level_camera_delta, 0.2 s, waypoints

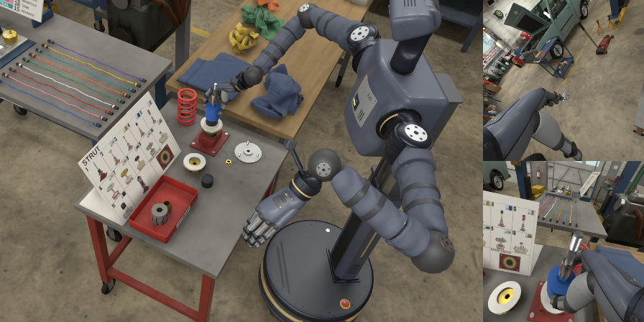R 38 1320 1402, -25 90 -35, -80 1 60, 52, tips 16 11 124, 24 78 125, 6 78 125, -10 43 56, -22 42 51. L 171 960 626, 0 100 0, 87 0 50, 96, tips 15 12 123, 21 -106 124, 4 -106 125, -13 -107 122, -28 -104 102. Base. Camera 1512, 9 76 65, 99 -11 0

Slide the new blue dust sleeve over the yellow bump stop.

R500500500500500500522t500487500i500516500m500515500r500498503l501498502 L500500499 B500500500
